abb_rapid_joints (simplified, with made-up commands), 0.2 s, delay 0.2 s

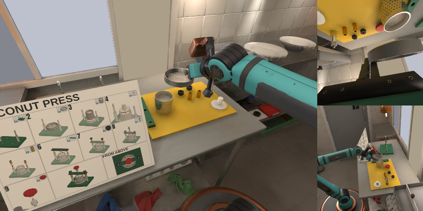R joints -11 -32 121 -22 39 27, 505 35 207, 82 -8 -57, 9 100 0, 5. Base. Camera 4 398 533, 70 -30 -64, -39 -92 1
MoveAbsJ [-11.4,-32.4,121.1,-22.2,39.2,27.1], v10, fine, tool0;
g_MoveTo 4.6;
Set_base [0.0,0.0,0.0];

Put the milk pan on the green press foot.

MoveAbsJ [-13.9,-25.8,110.9,0.3,39.0,-0.4], v500, fine, tool0;
g_MoveTo 0.0;
Set_base [0.0,-0.1,0.0];
